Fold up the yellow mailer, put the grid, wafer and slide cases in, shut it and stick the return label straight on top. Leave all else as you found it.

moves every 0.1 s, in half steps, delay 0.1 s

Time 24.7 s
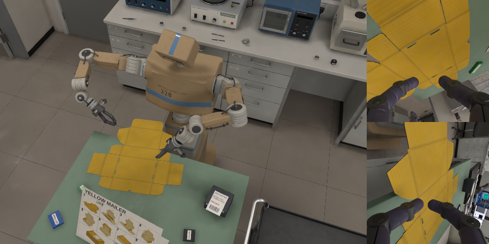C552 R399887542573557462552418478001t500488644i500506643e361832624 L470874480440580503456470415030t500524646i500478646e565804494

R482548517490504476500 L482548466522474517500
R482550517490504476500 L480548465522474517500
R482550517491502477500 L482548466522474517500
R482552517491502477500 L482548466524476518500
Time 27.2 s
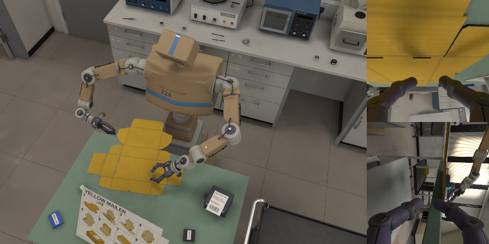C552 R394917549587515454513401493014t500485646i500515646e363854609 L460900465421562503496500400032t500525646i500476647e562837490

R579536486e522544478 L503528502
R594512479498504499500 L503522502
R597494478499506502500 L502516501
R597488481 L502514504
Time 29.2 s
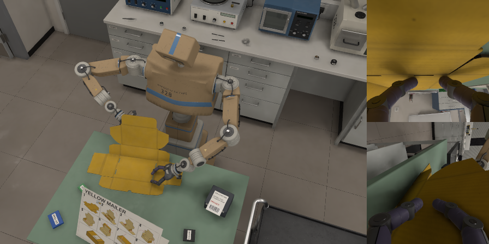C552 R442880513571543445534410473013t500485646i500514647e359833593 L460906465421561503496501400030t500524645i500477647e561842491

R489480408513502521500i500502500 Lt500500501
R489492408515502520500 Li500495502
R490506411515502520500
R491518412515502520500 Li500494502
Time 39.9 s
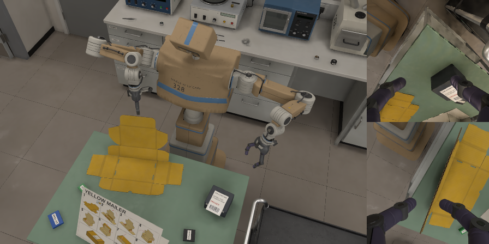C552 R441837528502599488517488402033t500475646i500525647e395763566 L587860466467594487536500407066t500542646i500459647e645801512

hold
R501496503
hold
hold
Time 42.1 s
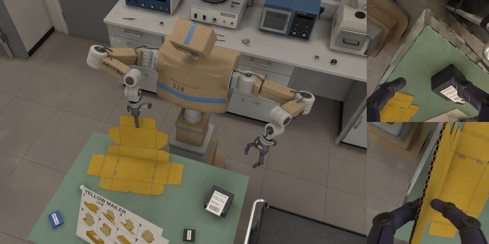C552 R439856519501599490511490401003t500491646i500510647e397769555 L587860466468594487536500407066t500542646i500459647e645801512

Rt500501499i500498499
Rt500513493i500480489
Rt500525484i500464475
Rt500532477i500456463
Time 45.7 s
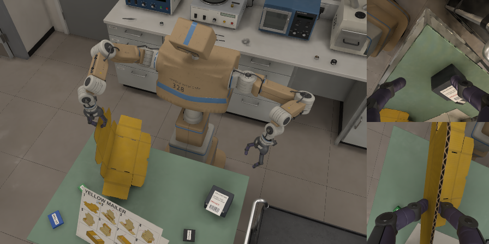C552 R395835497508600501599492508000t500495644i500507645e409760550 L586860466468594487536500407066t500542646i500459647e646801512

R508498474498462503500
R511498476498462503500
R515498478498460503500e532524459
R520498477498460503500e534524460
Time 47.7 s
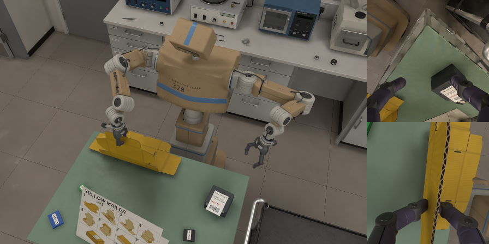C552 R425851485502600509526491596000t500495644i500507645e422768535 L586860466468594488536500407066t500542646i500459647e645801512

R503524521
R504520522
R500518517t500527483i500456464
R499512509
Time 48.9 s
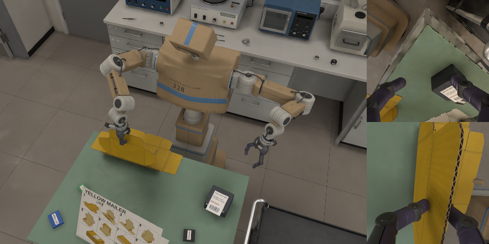C552 R427854491502600509526491596000t500496643i500508645e416768538 L586860466468594488536500407066t500542646i500459647e645801512

Rt500526483i500455462
R497504505
hold
R497500505
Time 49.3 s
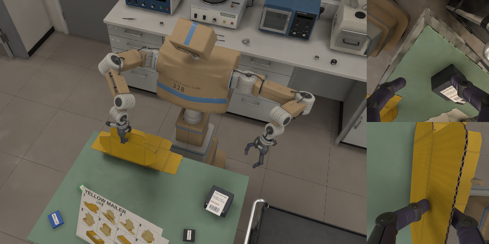C552 R428855493503600509526490596000t500496643i500508646e415768539 L587860466468594488536500407066t500542646i500459647e645801512

R496488502
R496472499
R496464499
R498458499
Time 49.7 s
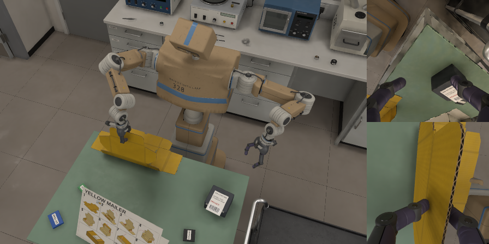C552 R427852492503599510526490596000t500496643i500508646e417766539 L586860466468594488536500407066t500542646i500459647e645801512

R497458498
R498460496
R498474499
R498492503
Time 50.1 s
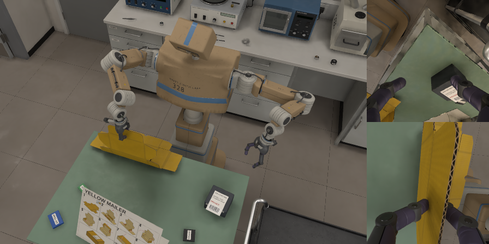C552 R427845491502600510526490596000t500495643i500508646e419763540 L586860466468594487536500407066t500542646i500459647e646801512

R498514503
R498530503
R498538503
R498536503
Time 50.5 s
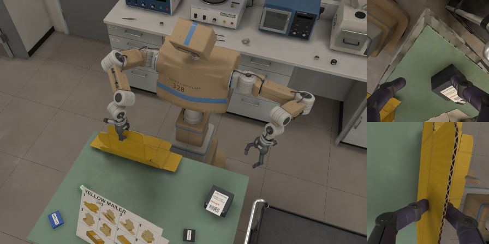C552 R427847491502599510526490596000t500495643i500508646e419764539 L586860466468594488536500407066t500542646i500459647e646801512

R499532504
R501524503t500526484i500455461
R499520504
R499520504
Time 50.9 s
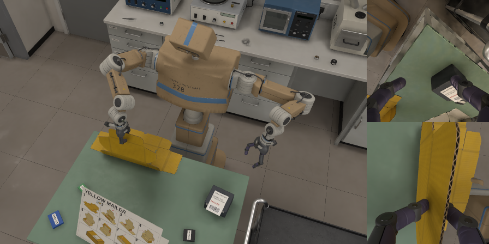C552 R427854491502600510526490596000t500496643i500508646e417768538 L586860466468594487536500407066t500542646i500459647e646801512

R498516503
hold
hold
hold
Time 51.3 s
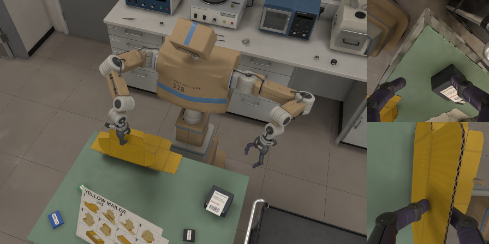C552 R427855491502600509526490596000t500496643i500508646e416769538 L587860466468594488536500407066t500542646i500459647e645801512

Rt500524486i500456463
R499504504t500512494i500475486
Rt500499500i500500501
Rt500498500i500502500
Rt500496500i500504500
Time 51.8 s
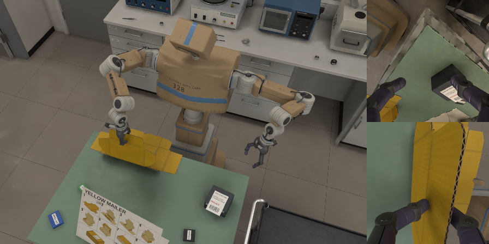C552 R427856491502600509526490596000t500495644i500510647e416769538 L586860466468594487536500407066t500542646i500459647e645801512

Rt500487501i500511499
Rt500482502i500515500
Rt500486502i500511500
Ri500505500
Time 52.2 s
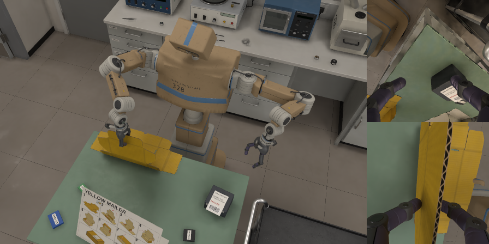C552 R427856491502599510526490596024t500480645i500521646e416769537 L586860466468594488536500407066t500542646i500459647e646801512

hold
hold
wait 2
R499484502
R499462502
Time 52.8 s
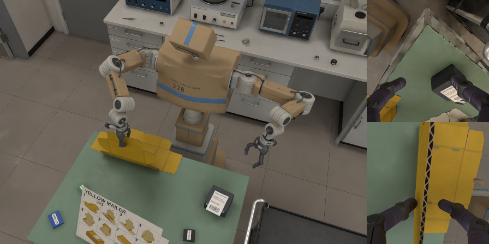C552 R427856491502599510526490596030t500476646i500523646e416769537 L586860466468594488536500407066t500542646i500459647e646801512

R498448499t500501500
R498442499
R498442499
R497442498
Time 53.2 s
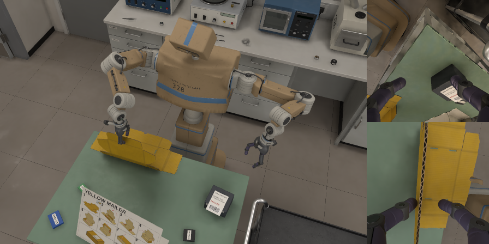C552 R427847490502600509526490596030t500476646i500523646e419765538 L586860466468594487536500407066t500542646i500459647e646801512

R498456499
R499478502
hold
hold
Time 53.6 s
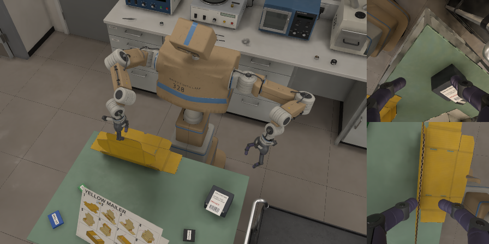C552 R426839489502600510526490596029t500477646i500523646e424761539 L587860466468594488536500407066t500542646i500459647e646801512

hold
R499498504
R498500506
hold
R498500506
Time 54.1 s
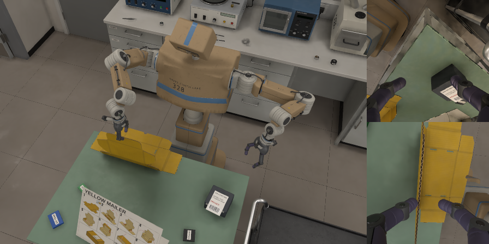C552 R426839489502599510526490596029t500477646i500523646e424761539 L586860466468594488536500407066t500542646i500459647e646801512

hold
hold
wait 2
B500499500
B499497500
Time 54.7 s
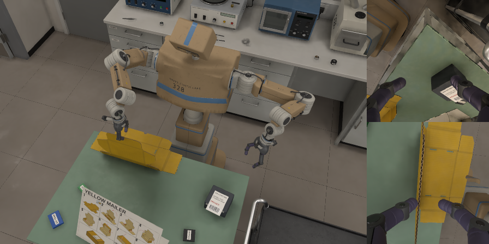C552 R426839489502599510526490596029t500477646i500523646e423761539 L586860466468594488536500407066t500542646i500459647e646801512

B498495500
B498494500
B498493500
B497492500
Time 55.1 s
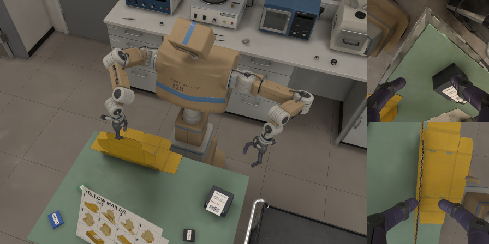C552 R424839491502600510526490596030t500477646i500523646e421761541 L584860468468594487536500407066t500542646i500459647e643801513

B496491500
B496491500
B497490500
B497490500
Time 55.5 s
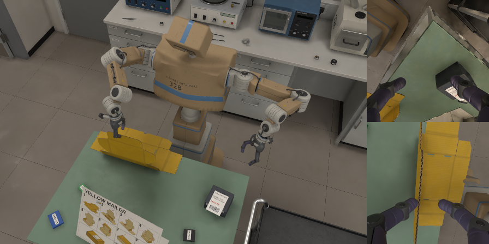C552 R421839494502600510526490596030t500477646i500523646e418761543 L581860471468594487536500407066t500542646i500459647e640801516

B496490500
B496490500
B497490500
B497491500
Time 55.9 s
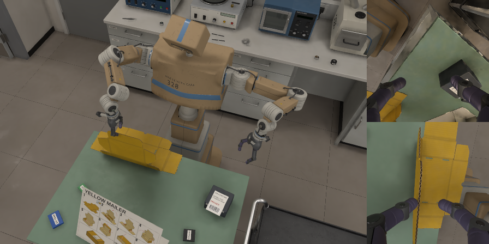C552 R418839496502599510526490596030t500477646i500523646e416761545 L578860473468594488536500407066t500542646i500459647e638801518

B497492500
B497493500
B498494500
B498495500
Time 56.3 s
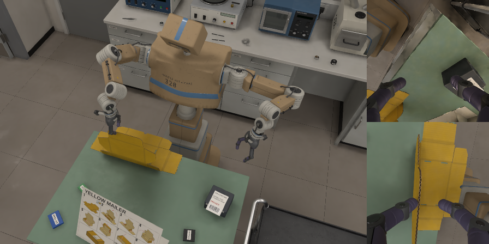C552 R415839498502599510526490596030t500477646i500523646e412761548 L575860475468594488536500407066t500542646i500459647e634801521

hold
B499499500
B500499500
B500498500
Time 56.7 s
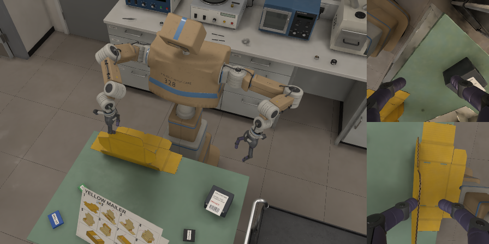C552 R415839499502599510526490596030t500477646i500523646e412761548 L575860476468594488536500407066t500542646i500459647e634801521

B499497500
B498496500
B498494500
B498493500
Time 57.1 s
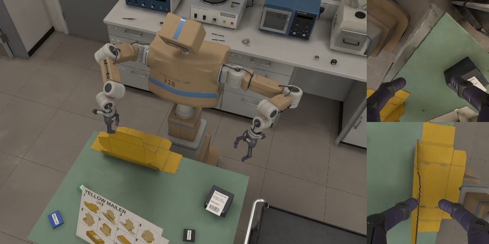C552 R413839500502599510526490596030t500477646i500523646e411761549 L574860477468594488536500407066t500542646i500459647e633801522

B497492500
B497491500
B496490500
B496490500
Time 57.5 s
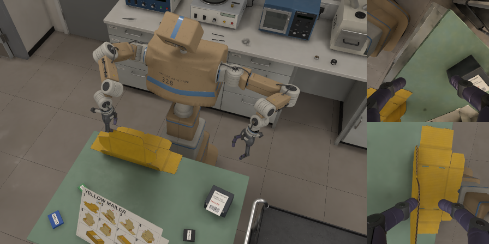C552 R410839502502599510526490596030t500477646i500523646e407761552 L570860479468594488536500407066t500542646i500459647e629801525

B496490500
B497490500
B497490500
B497491500
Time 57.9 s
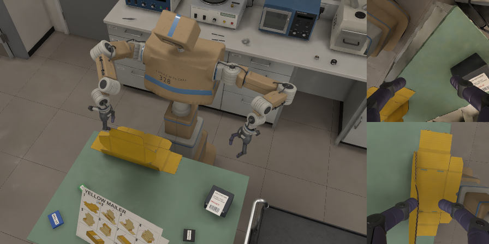C552 R407839505502599510526490596030t500477646i500523646e405761554 L567860482468594487536500407066t500542646i500459647e627801527

B496491500
B497492500
B498493500
B498495500
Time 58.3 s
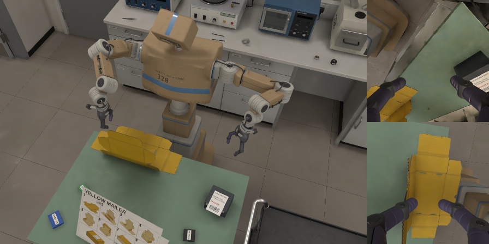C552 R404839508502600510526490596029t500477646i500523646e401761557 L564860484468594487536500407066t500542646i500459647e623801530

B498496500
hold
B499498500
B497492500
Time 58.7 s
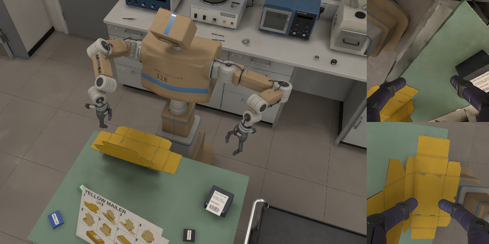C552 R403839508502599510526490596029t500477646i500523646e400761558 L563860485468594488536500407066t500542646i500459647e622801531

B493479500
B488466500
B484456500
B482452499
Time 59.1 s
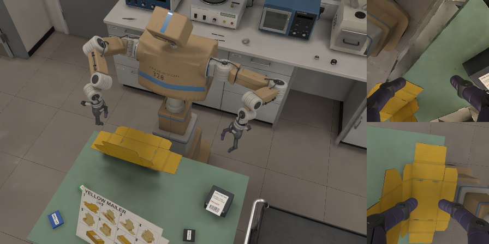C552 R392839517502599510526490596029t500477646i500523646e388761567 L553860493468594488536500407066t500542646i500459647e612801539

B483452499
B485457500
B489470500
B494483500
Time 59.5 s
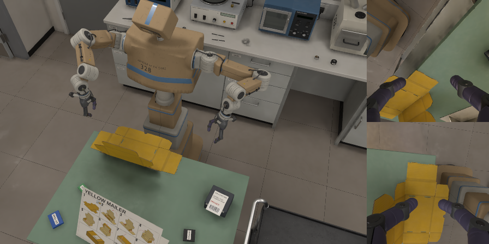C552 R377839528503599510526490596029t500477646i500523646e376761577 L538860505468594487536500407066t500542646i500459647e598801550

hold
hold
hold
hold
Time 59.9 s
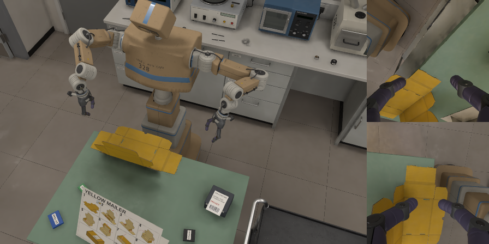C552 R378839528502599510526490596029t500477646i500523646e375761578 L538861505468594488536500407066t500542646i500459647e596801551

hold
hold
hold
hold
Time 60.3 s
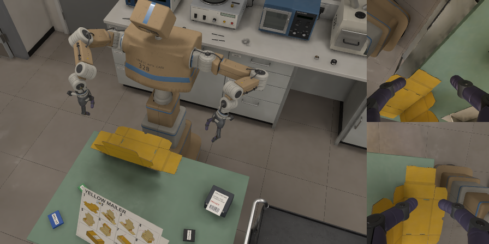C552 R377839529502599510526490596029t500477646i500523646e374761578 L537860505468594487536500407066t500542646i500459647e596801551

hold
hold
R497510498496514502500t500505500i500496500 L481502492500492500500t500492500i500508500
R494524491492528504500 L463510480500486500500t500488500i500512500
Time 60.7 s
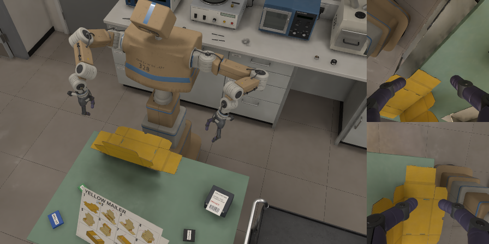C552 R377840528502600509529491595028t500478646i500523646e374762578 L536860505468594487538500407063t500540646i500460647e596801550

R492532487489536505500t500505500 L453514476499482497500t500488500i500512500
R493530488489536505500t500504500i500496500 L453512476499480497500t500488500i500512500
R495528489488536504500i500496500 L453512476498480499500t500488500i500513500e470496458
R495530489488534504500i500496500 L456512475497482501500t500488500i500513500e470490463
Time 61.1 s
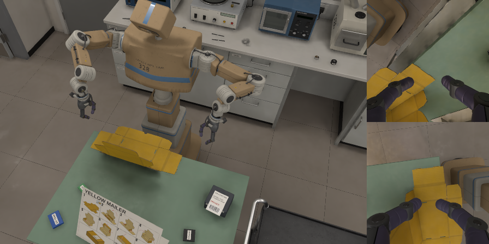C552 R376846525500600503550498587018t500483646i500518646e370765578 L528864500471594484548500412037t500526646i500473647e591802543

R495530489488534504500t500505498i500493498 L458512477497482501500t500495499i500508498e467490463
R493530488488534504500t500501500i500498500 L456512475500482500500t500484494i500523490e465492459
R493530488487536501500t500505498i500493497 L456514475500480500500t500494498i500509497e457492459
R493530488487536501500t500498501i500502501 L455512474497480501500t500486495i500520492
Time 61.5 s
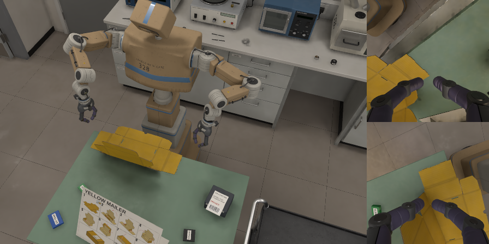C552 R375853521497600494572507569010t500487645i500513645e364771578 L518868493474594480561500420000t500510643i500494642e582799533

R495528489488534499500 L455510477497482501500t500502502i500497503
R495528489488534499500 L457512478497482501500t500506503i500490505
R493530488487534498500 L456514475497482501500
R493530488487534498500 L456514475497482501500
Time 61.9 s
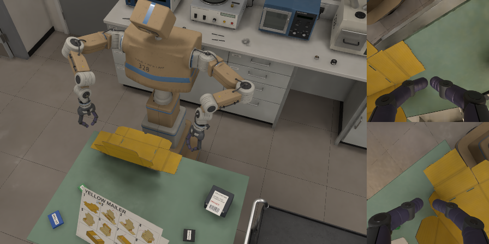C552 R374860518495599486587511548013t500485646i500515646e360776577 L509871487476594475571499429009t500514645i500488646e574800526

R493530488487534498500 L455512477497482501500
R495530489487534498500 L455512477497482501500
R496528488485534497500 L456512475497482501500
R495530487486534496500 L456512475496480502500
